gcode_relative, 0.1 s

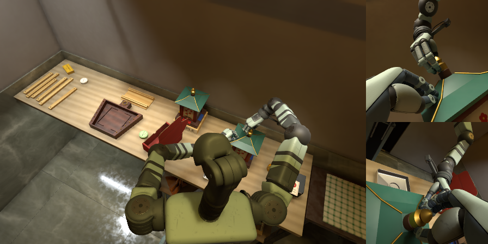R 535 -327 233, -2 2 -100, -27 96 3, 17, tips 9 25 103, 19 56 104, 5 52 103, -9 34 52. L 526 -259 191, 16 -78 -61, -54 44 -71, 0, tips 14 -38 104, 21 -44 105, 5 -40 105, -8 -35 51. Base. Camera -133 113 1204, 61 -6 -79, -6 -100 3

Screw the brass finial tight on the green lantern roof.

T1 G91 G1 X0.0 Y0.0 Z0.0 A-0.2 B0.3 C-10.6 S1.2
T1 M100 (thumb) 0.4 1.2 -0.1
